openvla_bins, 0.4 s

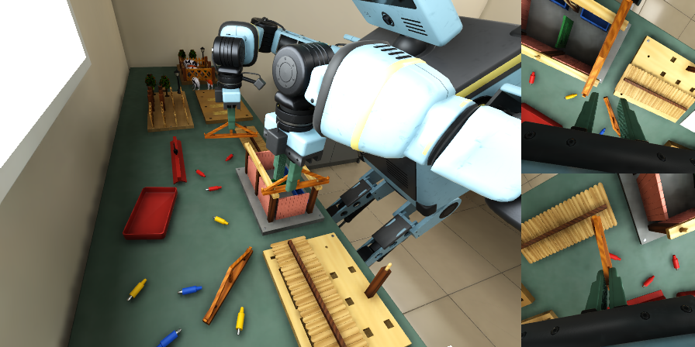R -91 -154 764, -5 79 61, 15 61 -77, 5. L 48 11 485, -7 79 61, 54 55 -64, 30. Base. Camera 1281, 7 -78 -62

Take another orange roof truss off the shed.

85 140 174 128 140 137 0 158 93 147 126 160 153 70 128 128 128
